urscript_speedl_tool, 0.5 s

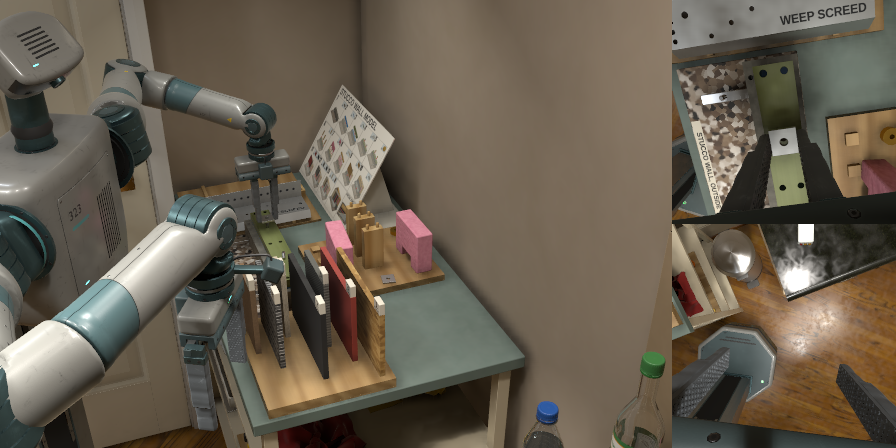R -184 766 869, 0 100 0, -19 0 -98, 128. L -212 1024 1800, 0 100 0, 95 0 31, 31. Base. Camera 1146, -2 51 86, 100 4 0

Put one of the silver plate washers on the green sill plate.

speedl(in_tool([0.000, 0.000, 0.000, 0.00, 0.00, 0.00]), a=5) # right
rq_move(0) # right
speedl(in_tool([0.000, -0.002, 0.037, -0.01, 0.01, 0.00]), a=5) # left
rq_move(255) # left
set_base([0.000, 0.000, 0.000])
